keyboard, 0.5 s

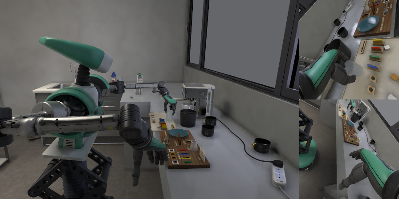R -9 354 511, 0 100 0, 45 0 89, 96, tips 15 -12 123, 21 106 124, 4 106 125, -13 107 122, -28 104 102. L 158 469 1400, 0 100 0, -75 0 67, 31, tips 15 -14 124, 15 -77 125, 6 -44 73, -10 -41 65, -21 -39 59. Base. Camera 1395, 0 25 97, 100 -1 0

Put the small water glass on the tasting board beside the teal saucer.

L> d1 r23 s5 x16 thumb 0 -7 -1 index 0 7 -1 middle 0 0 -4 ring 0 0 -4 little 0 0 -3
